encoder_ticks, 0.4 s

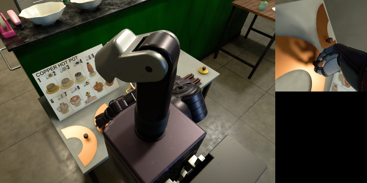R joints 54 35 -102 93 26 -32 -5, 459 -63 791, 44 -22 -87, 11 97 -20, 17, tips 14 25 104, 20 55 105, 4 54 105, -8 34 49, -18 33 45. Torso joints 762. Base. Camera -93 152 1694, 51 -42 -75, -63 -77 0
2662,2447,886,3101,2347,1685,1991,17,14,25,104,20,55,105,4,54,105,-8,34,49,-18,33,45,762,0,0,2048

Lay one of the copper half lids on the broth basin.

2699,2474,889,3174,2373,1638,1989,2,14,40,99,19,48,103,4,46,102,-8,34,48,-18,34,43,762,0,0,2048
